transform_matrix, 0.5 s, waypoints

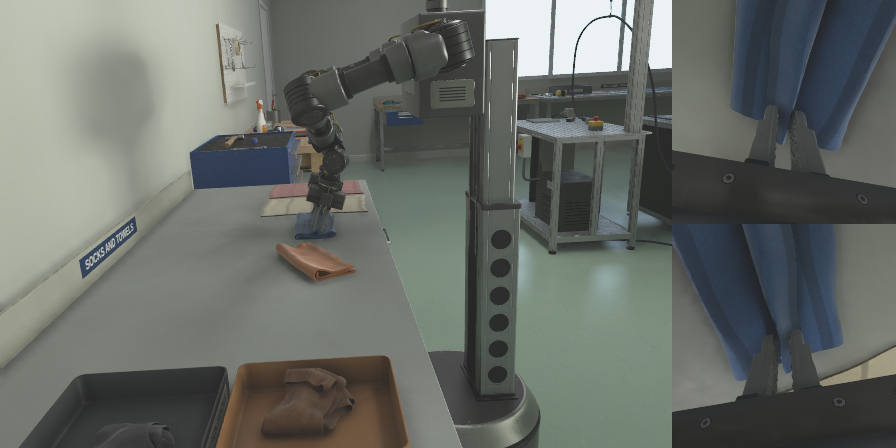R 429 -146 854, 32 0 -95, 95 1 32, 13. L 428 50 854, 32 0 -95, -95 -1 -32, 13. Base. Camera 377 1689 1321, 0 -96 -27, -100 2 -5
right matrix: -0.014 0.946 0.323 0.429 1.000 0.013 0.005 -0.146 0.001 0.323 -0.946 0.854; gripper: 0.013
left matrix: 0.013 -0.947 0.320 0.428 -1.000 -0.012 0.004 0.050 0.000 -0.320 -0.947 0.854; gripper: 0.013
base: 0.000 0.000 0.000

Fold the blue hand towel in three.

right matrix: -0.014 0.976 0.215 0.397 1.000 0.014 0.002 -0.147 -0.001 0.215 -0.977 0.875; gripper: 0.030
left matrix: 0.013 -0.978 0.210 0.395 -1.000 -0.012 0.004 0.049 -0.001 -0.210 -0.978 0.875; gripper: 0.030
